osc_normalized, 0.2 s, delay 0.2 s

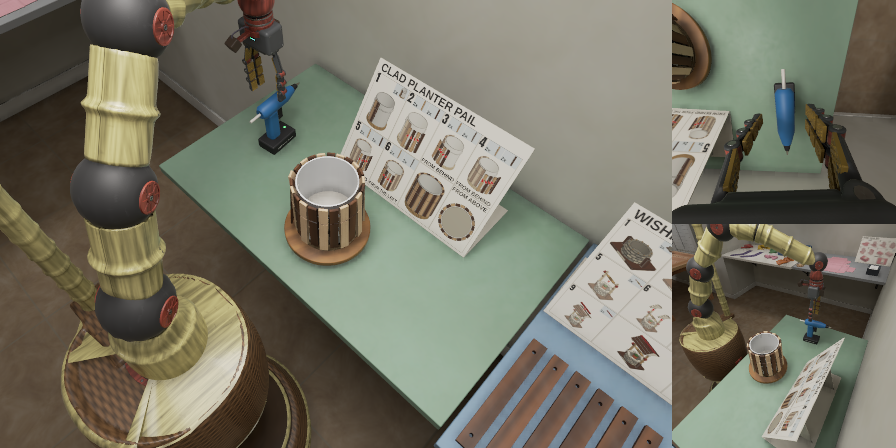R 585 297 200, 0 0 -100, -9 100 0, 70. Base. Camera 23 -472 1001, 40 38 -83, 69 -72 0

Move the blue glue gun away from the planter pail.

[0.008, 0.009, -0.081, -0.001, 0.001, 0.014, -0.06, 0.000, 0.000, 0.000]
